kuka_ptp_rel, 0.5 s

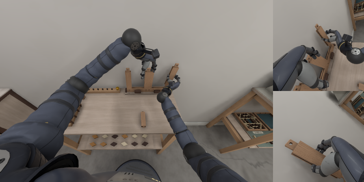R joints 30 1 -32 75 115 56 -5, 730 -131 182, 98 21 7, 22 -97 -13, 37, tips 14 21 125, 23 73 125, 6 73 125, -10 43 56, -22 42 51. L joints 73 23 -50 100 57 -93 28, 566 43 302, 0 1 -100, -84 54 0, 77, tips 15 -1 125, 24 -92 126, 6 -92 126, -10 -40 66, -22 -39 60. Torso joints 766. Base. Head 12 47. Camera 128 17 617, 67 14 -73, 21 -98 0

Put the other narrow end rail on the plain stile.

R: PTP_REL {A1 -0.23, A2 0.17, A3 -0.05, A4 -0.75, A5 -0.62, A6 -0.39, A7 1.17}
R: GRIP(22.1)
L: GRIP(76.2)
